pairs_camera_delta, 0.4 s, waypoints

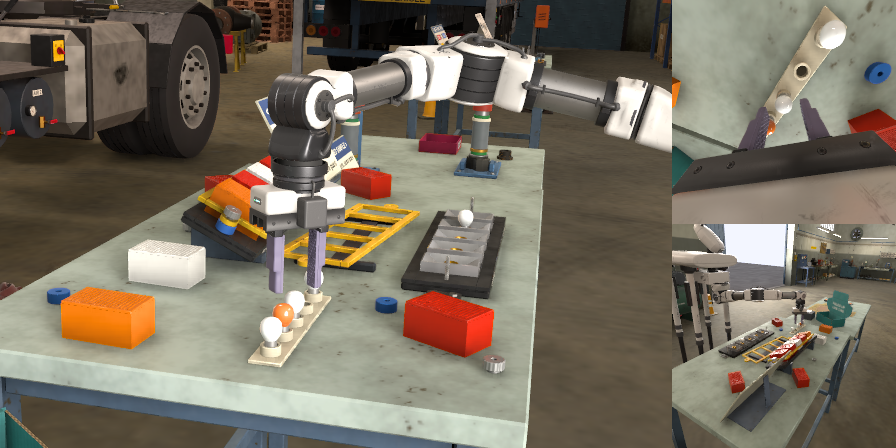R -51 70 1156, -5 97 24, 85 -9 52, 44. Base. Camera 427, 4 -97 -25

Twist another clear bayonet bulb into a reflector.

position x=-1 y=+22 z=+6 rotation rx=+0.0 ry=+0.0 rz=+0.1 | base forward=+0 left=+0 turn_left=+0.0
